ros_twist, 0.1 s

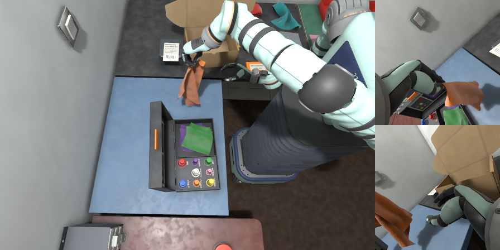R 416 -171 129, 93 33 -17, 34 -94 0, 35, tips 13 16 104, 18 63 105, 4 63 105. L 572 -81 318, 0 0 -100, -100 -8 0, 0, tips 12 -34 104, 19 -41 105, 4 -34 103. Base. Camera 601 379 870, -2 -39 -92, -100 1 2

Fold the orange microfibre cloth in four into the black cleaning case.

right_twist: {linear: {x: 0.000, y: 0.000, z: 0.000}, angular: {x: 0.00, y: 0.00, z: 0.00}}
right_gripper: {position: 0.034}
right_thumb: {thumb_x: 0.000, thumb_y: 0.000, thumb_z: 0.000}
right_index: {index_x: 0.000, index_y: 0.000, index_z: 0.000}
right_middle: {middle_x: 0.000, middle_y: 0.000, middle_z: 0.000}
left_twist: {linear: {x: 0.000, y: 0.000, z: 0.000}, angular: {x: 0.00, y: 0.00, z: 0.00}}
left_gripper: {position: 0.000}
left_thumb: {thumb_x: 0.000, thumb_y: 0.000, thumb_z: 0.000}
left_index: {index_x: 0.000, index_y: 0.000, index_z: 0.000}
left_middle: {middle_x: 0.000, middle_y: 0.000, middle_z: 0.000}
cmd_vel: {linear: {x: 0.000, y: 0.000}, angular: {z: 0.00}}
